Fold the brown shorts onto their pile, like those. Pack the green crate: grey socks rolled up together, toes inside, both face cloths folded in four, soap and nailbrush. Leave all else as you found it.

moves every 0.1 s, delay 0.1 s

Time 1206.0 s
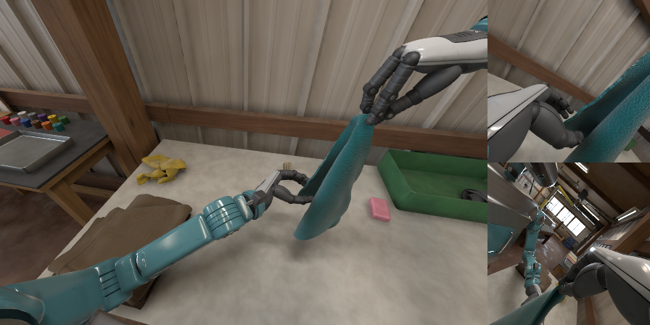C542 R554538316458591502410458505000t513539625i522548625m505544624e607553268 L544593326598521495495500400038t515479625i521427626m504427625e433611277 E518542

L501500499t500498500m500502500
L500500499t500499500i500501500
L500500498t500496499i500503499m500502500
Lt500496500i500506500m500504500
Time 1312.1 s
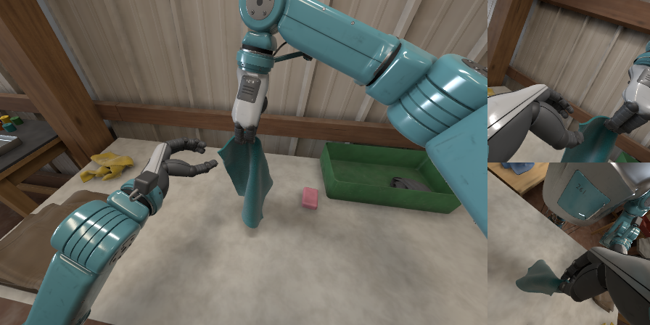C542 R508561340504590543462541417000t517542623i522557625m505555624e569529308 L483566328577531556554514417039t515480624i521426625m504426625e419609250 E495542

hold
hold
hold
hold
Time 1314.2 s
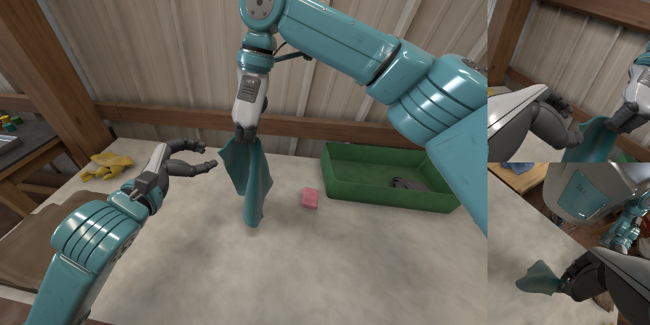C542 R508561340504590543462541417000t517542623i522557625m505555624e569529308 L483566328577531556554514417039t515480624i521426625m504426625e419609250 E495542

L503501503
L505502506
L508503508t500499500
L510505510
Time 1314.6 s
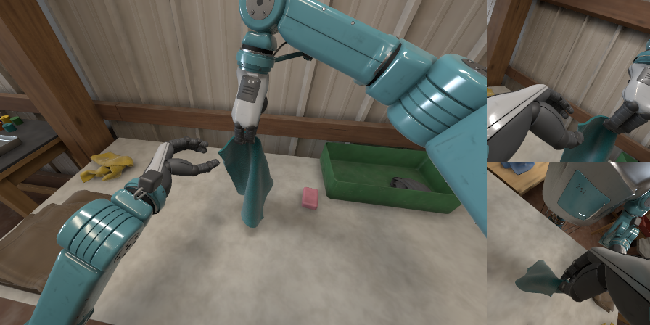C542 R508561340504590543462541417000t517542623i522557625m505555624e569529308 L485567329577531556554514417039t515480624i521426625m504426625e421610251 E495542

L511505512
L511505512
L511504512e508499508
L510504511e507499508
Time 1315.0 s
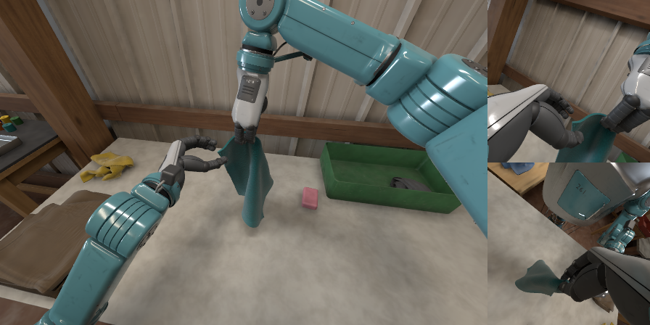C542 R508561340504590543462541417000t517542623i522557625m505555624e569529308 L490569334577531555554514417038t515480624i521427625m504427625e425610254 E495542

L509504509e507499506
L506503506
L503501504
L501500502
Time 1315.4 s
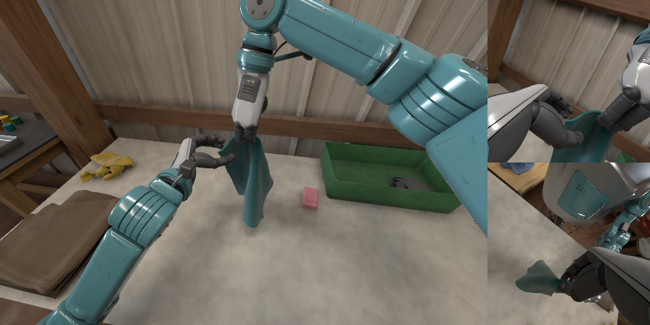C542 R508561340504590543462541417000t517542623i522557625m505555624e569529308 L493570338577531555554514417038t515479624i521427625m504427625e427609256 E495542

hold
hold
L500500500t500495500i500505500m500505500
hold
Lt500495500i500505500m500505500
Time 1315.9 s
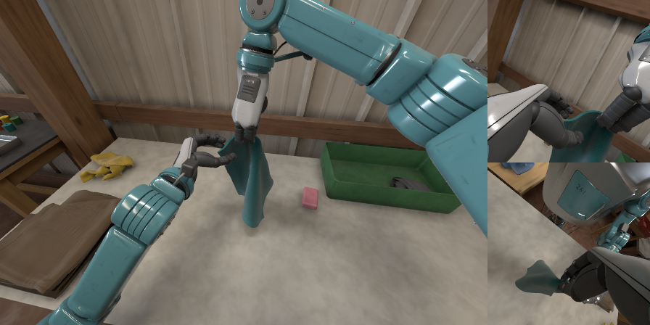C542 R508561340504590543462541417000t517542623i522557625m505555624e569529308 L493570338577531556554514417033t515477625i521429625m504429625e428609256 E495542

Lt500495500i500505500m500505500
Lt500496500i500505500m500505500
Lt500495500i500505500m500505500
Lt500496500i500505500m500505500
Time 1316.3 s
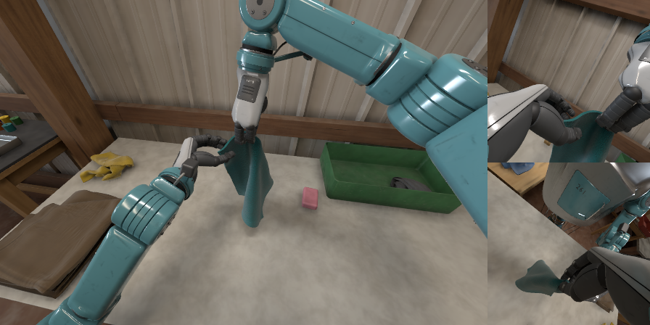C542 R508561340504590543462541417000t517542623i522557625m505555624e569529308 L493570338577531556554514417021t515472625i521435625m504435625e428609256 E495542

Lt500496500i500505500m500505500
Lt500495500i500505500m500505500
Lt500495500i500505500m500505500
Lt500495500i500505500m500505500
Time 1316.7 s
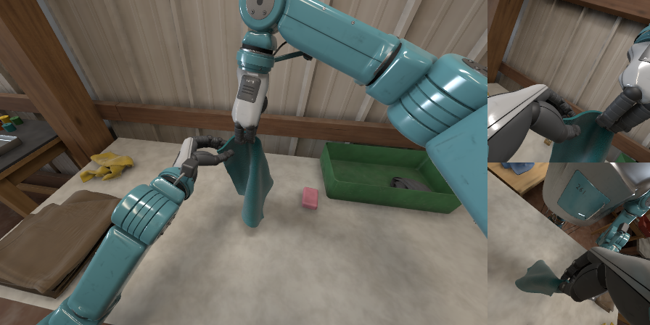C542 R508561340504590543462541417000t517542623i522557625m505555624e569529308 L493570338577531556554514417010t515466625i521441626m504441625e428609256 E495542

Lt500495500i500506500m500505500
Lt500495500i500506500m500505500
Lt500495500i500506500m500506500
Lt500493499i500507498m500506499
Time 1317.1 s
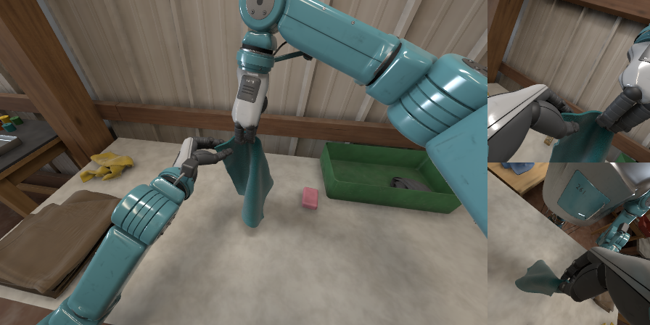C542 R508561340504590543462541417000t517542623i522557625m505555624e569529308 L493570338577531556554514417000t515462625i521446626m504447626e428609256 E495542

Lt500491499m500505499
Lt500491498i499506498m500502499
Lt501486496i499508497m500503498
Lt502482494i499511496m501505497
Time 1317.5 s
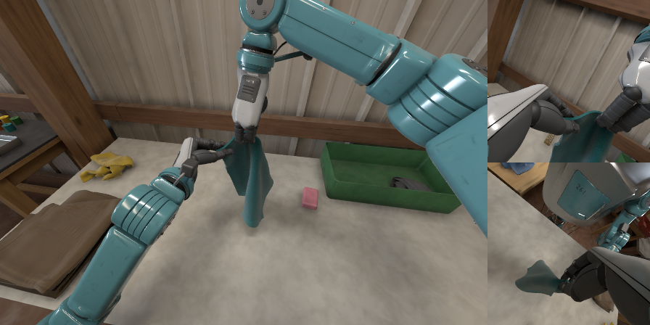C542 R508561340504590543462541417000t517542623i522557625m505555624e569529308 L493570338577531555554514417000t514463626i521449626m504450626e428609256 E495542

hold
Li498510496
hold
hold
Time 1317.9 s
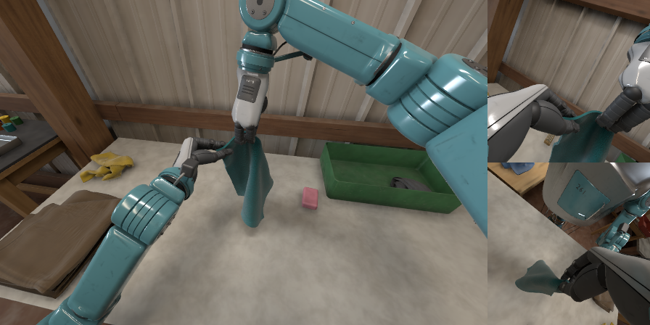C542 R508561340504590543462541417000t517542623i522557625m505555624e569529308 L493570338577531556554514417000t515463626i522450625m505450626e428609256 E495542

hold
hold
hold
hold
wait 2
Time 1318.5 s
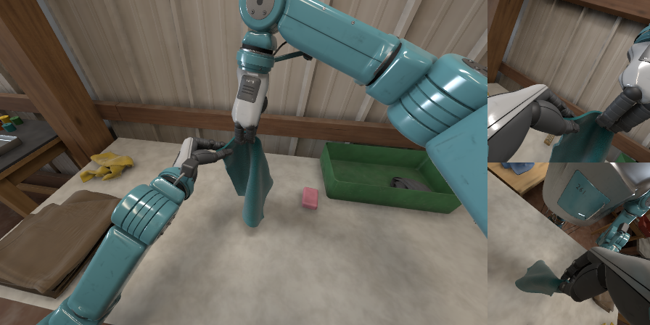C542 R508561340504590543462541417000t517542623i522557625m505555624e569529308 L493570338577531556554514417000t514463626i521450625m505450626e428609256 E495542

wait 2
Rt500508497i499492497m500499500
Rt499497500i499499499m500503501
Rt498490502i499503500m500506502
Rt499490502i500503500
Rt499491501i500504500
Rt500497500i500502500
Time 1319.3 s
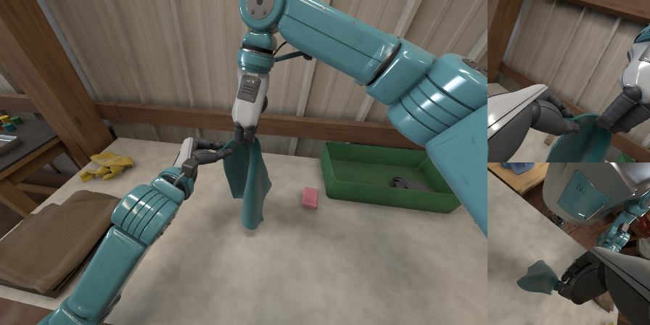C542 R508561340504590543462541417012t515534624i521560625m505561626e569529308 L493570338577531555554514417000t514463626i521450625m505450626e428609256 E495542

hold
Rt500498500i500503500m500503499
Rt500497500m500504499
Ri500503500
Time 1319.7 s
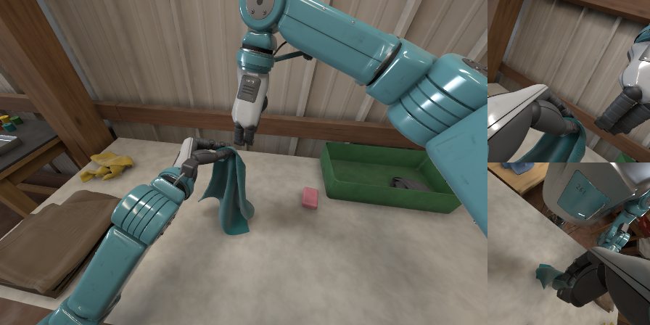C542 R508561340504590543462541417017t515531624i521563625m505563625e569529308 L493570338577531556554514417000t514463626i521450625m505450626e428609256 E495542

hold
Rt500496500i500503500m500503500
Rt500496500i500504500m500504500
hold
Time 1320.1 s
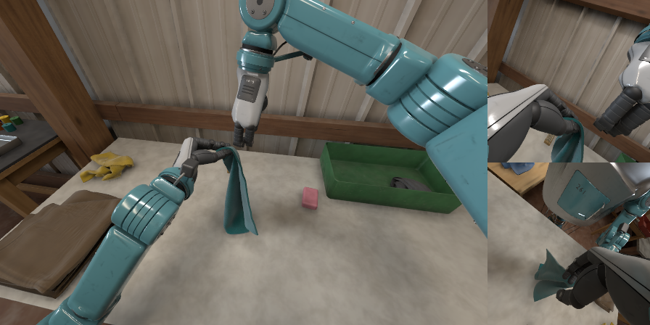C542 R508561340504590543462541417024t515527624i521567625m505566625e569529308 L493570338577531556554514417000t514463626i521450625m505450626e428609256 E495542

hold
Rt500497500i500503500m500503500
R501498498t500495500i500504500m500504500
R503494496
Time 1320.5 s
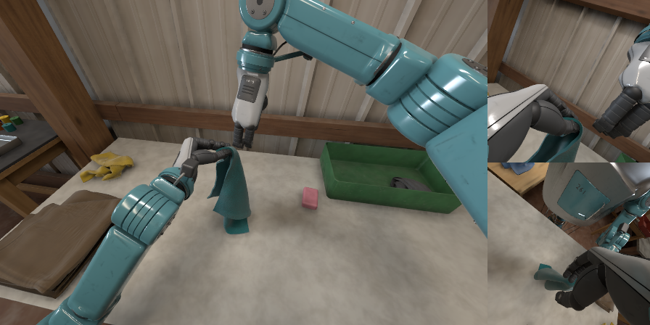C542 R508561340504590543462541417031t515524624i521570625m504570625e569529308 L493570338577531556554514417000t514463626i521450625m505450626e428609256 E495542

R506489492i500502500e507491498
R509485489
R510483488
R509485488
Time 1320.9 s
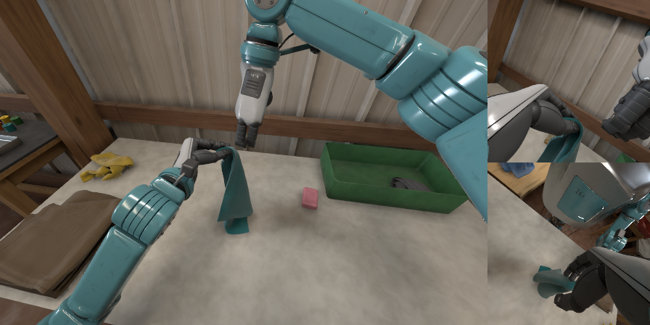C542 R511556336504590543462541417037t515520624i521573625m504573625e573526307 L493571338577531555554514417000t514463626i521450625m505450626e428609256 E495542

R506488492
R504492494
L500500500
hold
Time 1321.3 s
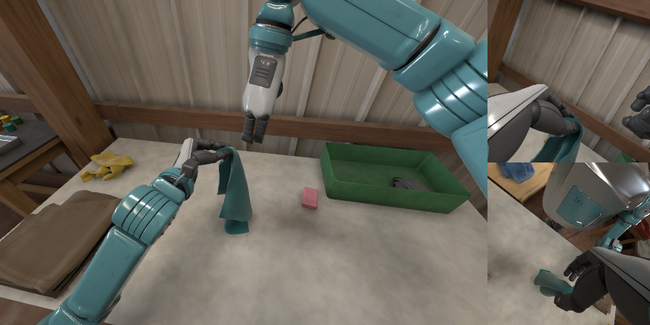C542 R513552333504590543462541417037t515520624i521573625m504573625e575524306 L493571338577531555554514417000t514463626i521450625m505450626e428609256 E495542

hold
hold
hold
hold
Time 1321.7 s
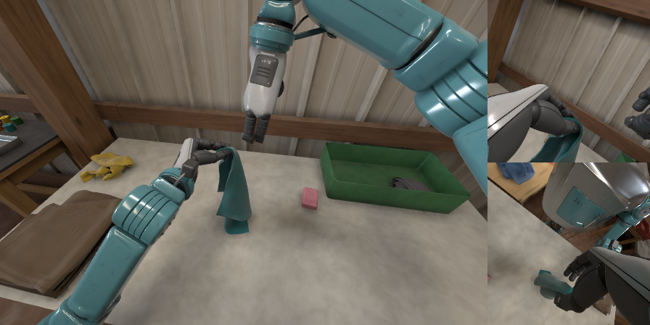C542 R513552333504590543462541417037t515520624i521573625m504573625e575524306 L493571338577531556554514417000t514463626i521450625m505450626e428609256 E495542

hold
hold
hold
hold
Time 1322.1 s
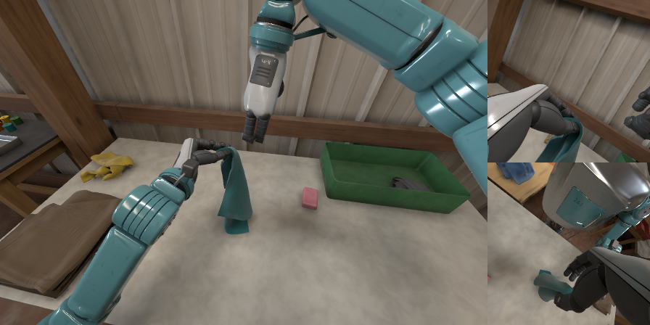C542 R513552333504590543462541417037t515520624i521573625m504573625e575524306 L493571338577531556554514417000t514462626i521450625m505450626e428609256 E495542

hold
hold
hold
hold
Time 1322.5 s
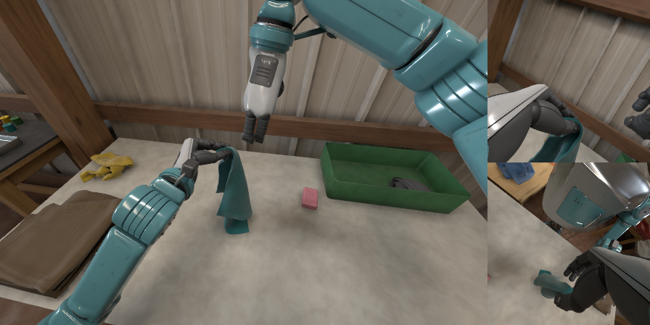C542 R513552333504590543462541417037t515520624i521573625m504573625e575524306 L493571338577531556554514417000t514462626i521450625m505450626e428609256 E495542

hold
hold
hold
hold
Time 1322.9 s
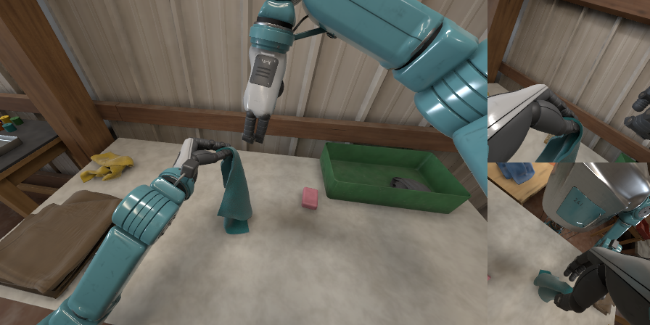C542 R513552333504590543462541417037t515520624i521573625m504573625e575524306 L493571338577531556554514417000t514462626i521450625m505450626e428609256 E495542

hold
hold
hold
hold
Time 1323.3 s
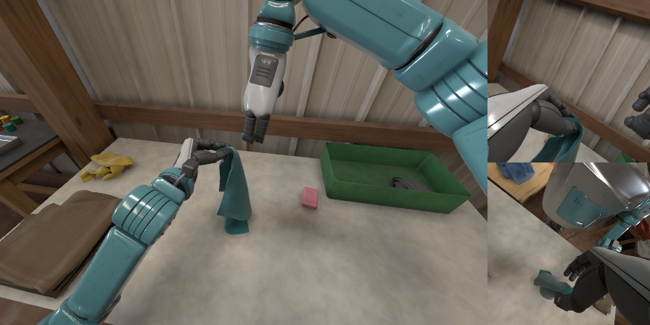C542 R513552333504590543462541417037t515520624i521573625m504573625e575524306 L493571338577531556554514417000t514462626i521450625m505450626e428609256 E495542

hold
hold
hold
hold
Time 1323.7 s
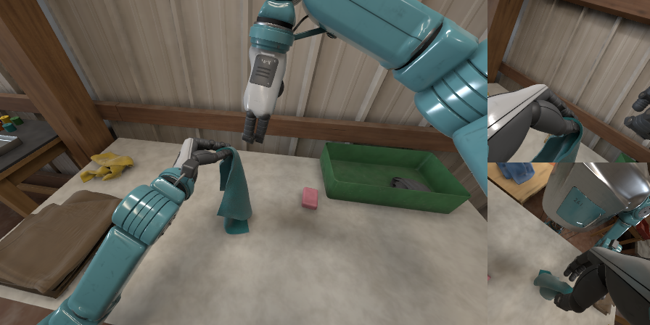C542 R513552333504590543462541417037t515520624i521573625m504573625e575524306 L493571338577531556554514417000t514462626i521450625m505450626e428609256 E495542

hold
hold
hold
hold
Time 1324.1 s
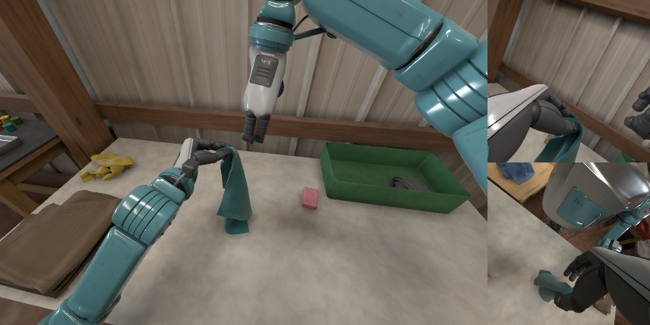C542 R513552333504590543462541417037t515520624i521573625m504573625e575524306 L493571338577531556554514417000t514462626i521450625m505450626e428609256 E495542

hold
hold
hold
hold
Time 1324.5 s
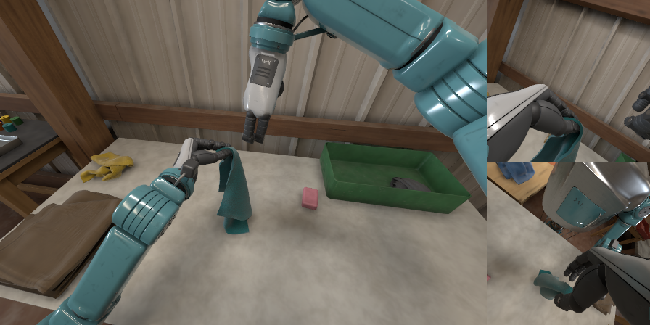C542 R513552333504590543462541417037t515520624i521573625m504573625e575524306 L493571338577531556554514417000t514462626i521450625m505450626e428609256 E495542

hold
hold
hold
hold
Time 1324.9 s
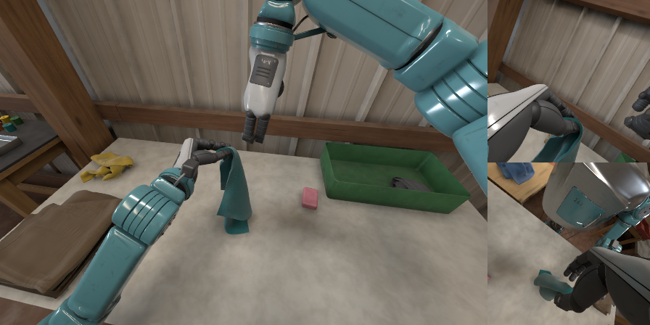C542 R513552333504590543462541417037t515520624i521573625m504573625e575524306 L493571338577531556554514417000t514462626i521450625m505450626e428609256 E495542

hold
hold
R502500501499502501500
R504501501498504501500 L499498500500500501500
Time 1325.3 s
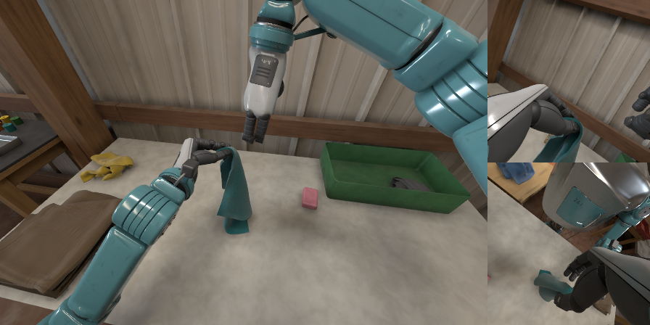C542 R513552333504591542461541417037t515520624i521573625m504573625e575524306 L493571338577531556554514417000t514462626i521450625m505450626e428609256 E495542

R507501502496507502500 L498496500500500502500
R510502503494510502500 L498495500500501503500
R513502504492514503500 L497494499500501504500
R515503505491516504500 L496493499500502504500
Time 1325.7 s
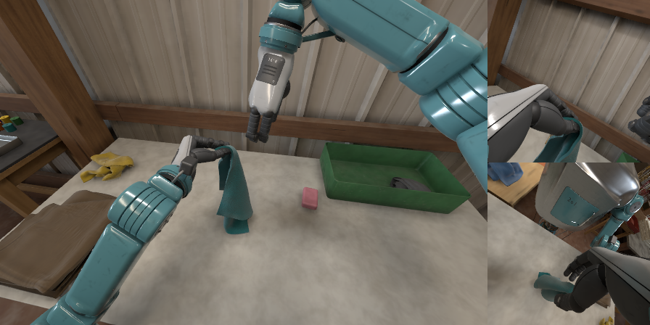C542 R517553334507594534448532421037t515520624i521573625m504573625e579526306 L492569338576534555553516417000t514462626i521450625m505450626e426608258 E495542

R516503505491516504500 L496493499500502504500
R516503505491516504500 L497492500500501504500
R516503505491516504500 L497493500500501504500
R516503505491516504500e518505495 L496493500500502505500
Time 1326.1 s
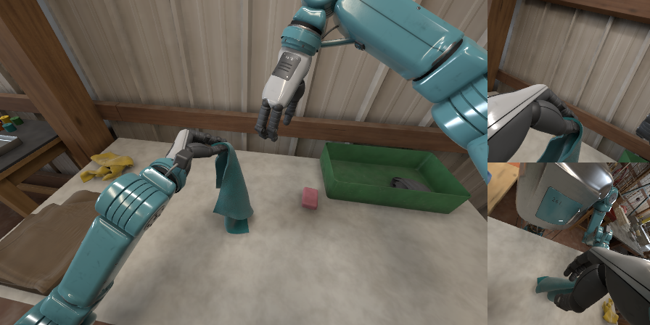C542 R524554335507598519429519432037t515520624i521573625m504573625e585530305 L490566338576538553550519416000t514462626i521450625m505450626e424605261 E495542

R516503505491516504500 L496493499500502505500
R515503505491516504500 L496492499500502504500
R515504504491516504500 L497492499500501504500
R514505504491516504500 L497492500500501504500
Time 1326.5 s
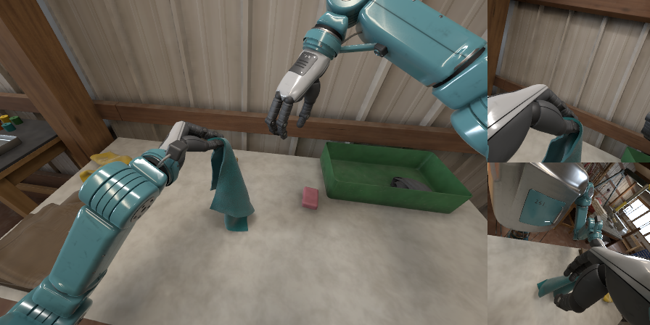C542 R530555336504600505414506449037t515520624i521573625m504573625e592532303 L489563337574543551546522414000t514462626i521450625m505450626e422602265 E495542

R512507504490516504500 L497491500500502505500
R511508504490515503500 L497491500501502505500e491488508
R509509503490515503500 L497491500501502505500e492488507
R508510502489515504500 L497491500501502504500e494489508
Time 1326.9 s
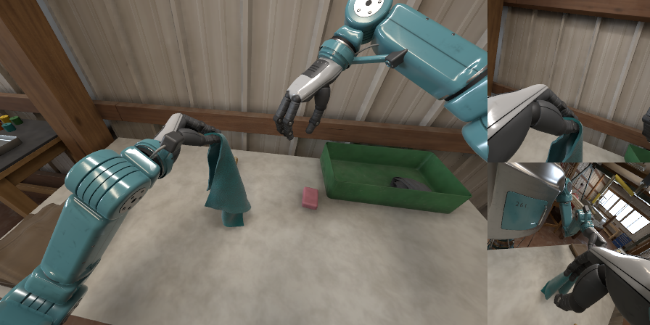C542 R535559337499599490405496469037t515520624i521573625m504573625e598536301 L488560337572548550542526413000t514462626i521450625m505450626e419598269 E495542

R507512502489515504500 L497490501500503505500e495490509
R506513503489515504500 L498490501500503505500e495489510
R506513502489515503500 L498489500501503505500
R505513501489515503500 L498490500501502505500
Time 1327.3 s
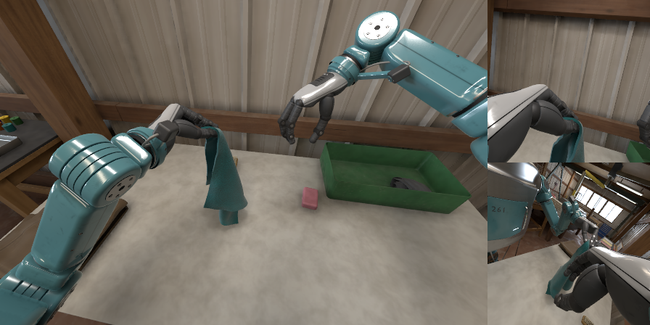C542 R537564338490596475401487492037t515520624i521573625m504573625e603541298 L486556337571552547537530412000t514462626i521450625m505450626e417593273 E495542

R505512502489515504500 L497490501501502505500
R506513502489515504500 L498490501501503505500
R506513502489515504500 L498489500501503505500
R505513501490515504500 L497489500501502505500
